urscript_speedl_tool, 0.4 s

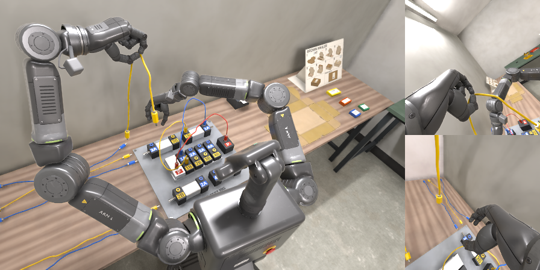R -117 724 679, -14 95 -27, -89 1 46, 45, tips 15 17 125, 24 77 126, 6 76 126, -10 40 66, -22 39 60. L -123 353 557, 53 75 39, -60 66 -45, 0, tips 18 -38 107, 19 -53 108, 7 -45 63, -10 -43 56, -22 -42 51. Base. Camera 1863, 7 76 64, 100 -10 0

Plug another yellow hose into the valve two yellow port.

speedl(in_tool([0.005, 0.002, 0.003, 0.00, 0.00, 0.00]), a=5) # right
rq_move(135) # right
set_thumb([0.000, 0.000, 0.000]) # right
set_index([0.000, 0.000, 0.000]) # right
set_middle([0.000, 0.000, 0.000]) # right
set_ring([0.000, 0.000, 0.000]) # right
set_little([0.000, 0.000, 0.000]) # right
speedl(in_tool([0.002, -0.006, -0.001, 0.00, 0.00, 0.00]), a=5) # left
rq_move(255) # left
set_thumb([0.000, 0.000, 0.000]) # left
set_index([0.000, 0.000, 0.000]) # left
set_middle([0.000, 0.000, 0.000]) # left
set_ring([0.000, 0.000, 0.000]) # left
set_little([0.000, 0.000, 0.000]) # left
set_base([0.000, 0.000, 0.000])
